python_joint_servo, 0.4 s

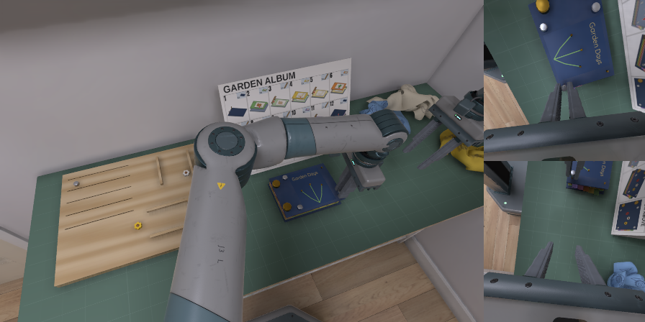R joints 74 82 -65 111 -76 92 -60, 469 -465 939, 0 26 -97, 100 0 0, 50. L joints 92 -16 -96 81 93 -84 -3, 466 -251 867, 0 0 -100, 98 -17 0, 14. Torso joints 634. Base. Camera 223 143 1522, 54 -19 -82, -32 -95 1
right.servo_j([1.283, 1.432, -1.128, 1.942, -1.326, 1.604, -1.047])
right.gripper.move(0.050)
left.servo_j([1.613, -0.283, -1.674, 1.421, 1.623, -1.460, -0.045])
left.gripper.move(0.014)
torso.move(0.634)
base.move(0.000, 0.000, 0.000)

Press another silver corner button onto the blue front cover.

left.servo_j([1.610, -0.278, -1.676, 1.428, 1.620, -1.457, -0.043])
left.gripper.move(0.000)
